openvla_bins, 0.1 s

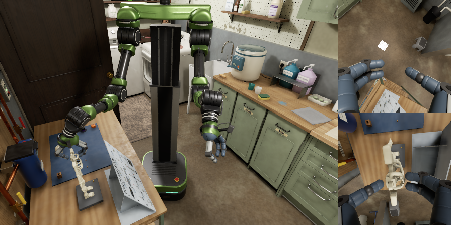R -479 225 980, -3 83 55, 88 -25 41, 40, tips 0 -29 129, 12 28 130, -12 28 131. L 187 179 735, 26 96 10, -54 23 -81, 40, tips 0 29 129, 12 -28 131, -12 -28 130. Base. Camera 1069, 2 -83 -55

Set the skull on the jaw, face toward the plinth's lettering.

119 117 132 126 139 138 135 128 125 133 128 131 133 128 131 133 128 128 128 128 128 128 81 128 128 128 128 128 128 128 128 128 128 128 128
